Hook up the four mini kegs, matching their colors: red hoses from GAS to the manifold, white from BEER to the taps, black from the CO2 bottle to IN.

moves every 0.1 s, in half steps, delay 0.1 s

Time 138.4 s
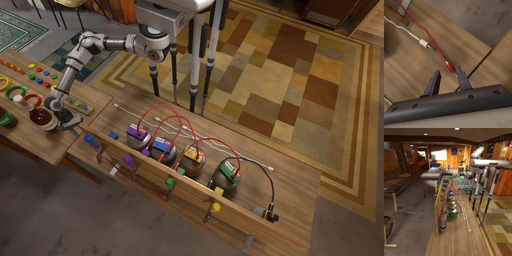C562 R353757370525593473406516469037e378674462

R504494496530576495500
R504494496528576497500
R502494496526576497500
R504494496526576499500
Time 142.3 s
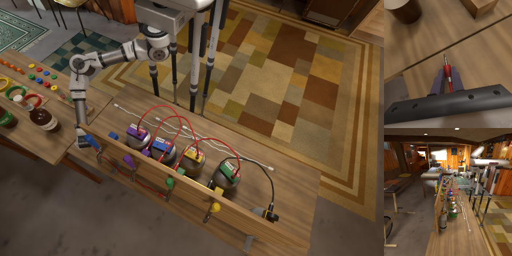C562 R353770369459582540569499572016e379671419

hold
hold
hold
R500496500
R500484500500500500500
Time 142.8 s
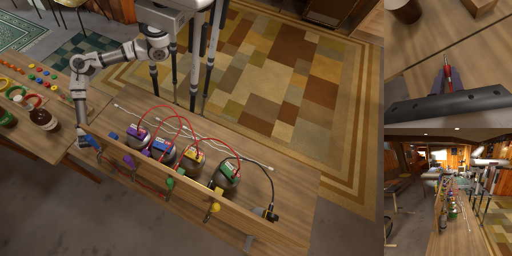C562 R353770369458582540569500572016e379670420

R498464500500498502500
R496448500498494502500
R494438502498490502500
R494434504498486504500
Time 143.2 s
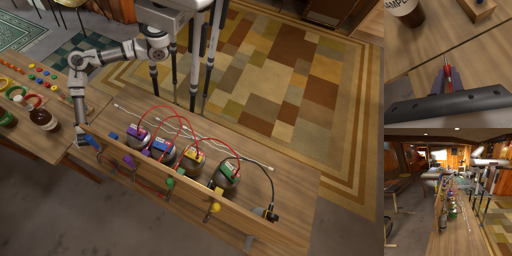C562 R353764369457582538568501574016e379666422

R494430504498484508500
R492422504498482508500
R490410500498482510500
R488396500498480510500
